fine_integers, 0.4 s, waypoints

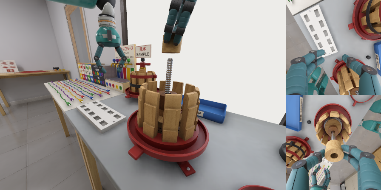R 464 97 305, -5 26 -96, -98 -18 0, 36, tips 0 -26 144, 12 27 146, -12 27 146. L 502 347 219, 0 1 -100, 77 -63 -1, 44, tips 0 31 145, 12 -30 147, -12 -31 146. Base. Head 27 20. Camera 191 42 254, 84 43 -34, 45 -89 0
46367,9720,30495,-22726,18924,3044,3560,0,-2593,14448,1151,2693,14612,-1152,2660,14625,50172,34716,21941,-28343,-13398,7,4445,0,3113,14513,1151,-3023,14655,-1151,-3060,14631,0,0,0,4702,3463

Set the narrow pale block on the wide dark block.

46521,9717,25279,-22984,19208,2864,2063,0,547,13070,1152,98,13713,-1151,-30,13627,50175,34733,21925,-28343,-13400,10,4451,0,3125,14510,1151,-3026,14625,-1151,-3071,14624,-24,-11,-1,4701,3459
